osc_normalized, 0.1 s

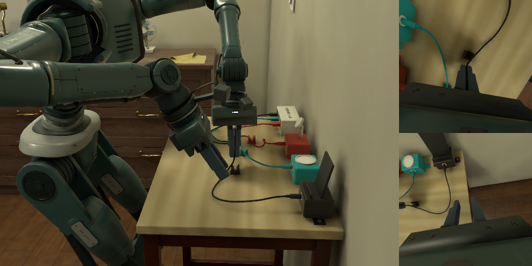R 362 -350 134, 52 3 -85, 5 -100 0, 26. L 397 -81 43, 2 -22 -98, -100 -10 0, 3. Base. Camera 359 -1059 496, -5 92 -38, 100 4 -2

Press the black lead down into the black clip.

[0.000, 0.000, 0.000, 0.000, 0.000, 0.000, 0.52, 0.003, -0.001, -0.001, 0.002, 0.003, 0.010, 1.00, 0.000, 0.000, 0.000]
